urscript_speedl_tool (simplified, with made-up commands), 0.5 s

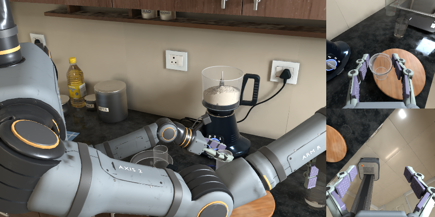R 341 510 531, 0 100 0, 32 0 -95, 106. L 185 629 905, 85 50 17, 19 1 -98, 55. Camera 801, -1 45 89, 100 3 0

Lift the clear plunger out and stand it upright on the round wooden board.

right: speedl(in_tool([0.000, 0.000, 0.000, 0.00, 0.00, 0.00]), a=5)
right: rq_move(0)
left: speedl(in_tool([-0.047, 0.024, 0.056, -0.06, 0.00, 0.02]), a=5)
left: rq_move(142)
